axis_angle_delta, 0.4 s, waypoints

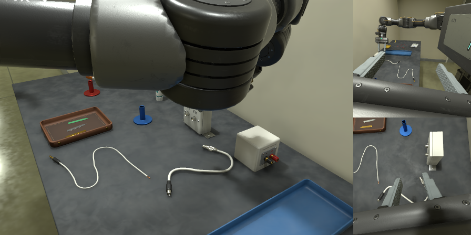R 594 -362 161, 8 59 -81, 100 -7 5, 44. L 399 204 366, -17 -98 -7, -96 18 -22, 110. Camera 106 -692 452, 65 57 -49, 66 -75 0

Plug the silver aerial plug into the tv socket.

right position: 2.8 0.1 -7.1; rotation: -0.84 0.02 0.55 28.9; gripper: 4.0
left position: 0.0 0.0 0.0; rotation: 0.05 0.13 0.99 0.1
